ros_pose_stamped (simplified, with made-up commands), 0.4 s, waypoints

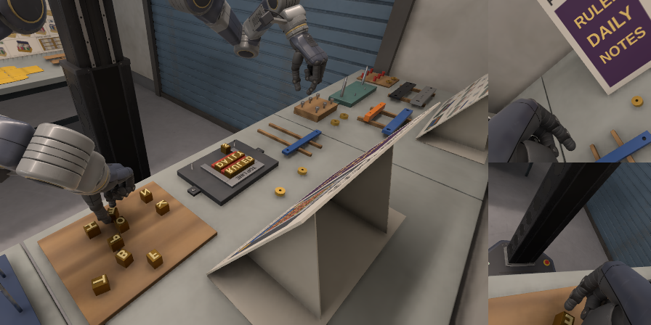R 321 -221 886, 0 0 -100, -74 67 0, 15, tips 15 26 124, 15 68 125, 7 43 74, -10 40 66, -22 39 60. L 410 324 1024, 0 0 -100, -100 1 0, 10, tips 15 -29 124, 15 -64 125, 6 -43 74, -10 -40 66, -21 -39 60. Base. Camera 771 -351 1305, -51 62 -59, 75 66 5
right_pose: {position: {x: 0.3214, y: -0.2212, z: 0.8862}, orientation: {x: -0.408, y: 0.913, z: -0.001, w: 0.001}}
right_gripper: {position: 0.0149}
right_thumb: {thumb_x: 0.0147, thumb_y: 0.0259, thumb_z: 0.1245}
right_index: {index_x: 0.0154, index_y: 0.0682, index_z: 0.1254}
right_middle: {middle_x: 0.0066, middle_y: 0.0433, middle_z: 0.0736}
right_ring: {ring_x: -0.0099, ring_y: 0.0403, ring_z: 0.0662}
right_little: {little_x: -0.0216, little_y: 0.0387, little_z: 0.0600}
left_pose: {position: {x: 0.4100, y: 0.3241, z: 1.0237}, orientation: {x: -0.704, y: 0.710, z: 0.001, w: 0.002}}
left_gripper: {position: 0.0096}
left_thumb: {thumb_x: 0.0149, thumb_y: -0.0292, thumb_z: 0.1243}
left_index: {index_x: 0.0154, index_y: -0.0645, index_z: 0.1252}
left_middle: {middle_x: 0.0058, middle_y: -0.0431, middle_z: 0.0744}
left_ring: {ring_x: -0.0096, ring_y: -0.0405, ring_z: 0.0658}
left_little: {little_x: -0.0209, little_y: -0.0388, little_z: 0.0599}
base: {forward: 0.0000, left: 0.0000, turn_left: 0.000}

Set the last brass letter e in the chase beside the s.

right_pose: {position: {x: 0.3213, y: -0.2215, z: 0.8800}, orientation: {x: -0.408, y: 0.913, z: -0.001, w: 0.001}}
right_gripper: {position: 0.0147}
right_thumb: {thumb_x: 0.0148, thumb_y: 0.0257, thumb_z: 0.1245}
right_index: {index_x: 0.0152, index_y: 0.0672, index_z: 0.1253}
right_middle: {middle_x: 0.0058, middle_y: 0.0428, middle_z: 0.0731}
right_little: {little_x: -0.0214, little_y: 0.0386, little_z: 0.0601}
left_pose: {position: {x: 0.4100, y: 0.3240, z: 1.0237}, orientation: {x: -0.704, y: 0.710, z: 0.001, w: 0.002}}
left_thumb: {thumb_x: 0.0148, thumb_y: -0.0283, thumb_z: 0.1245}
left_index: {index_x: 0.0151, index_y: -0.0643, index_z: 0.1251}
left_middle: {middle_x: 0.0057, middle_y: -0.0431, middle_z: 0.0746}
left_ring: {ring_x: -0.0097, ring_y: -0.0405, ring_z: 0.0651}
left_little: {little_x: -0.0206, little_y: -0.0387, little_z: 0.0599}
base: {forward: 0.0001, left: -0.0001, turn_left: 0.000}
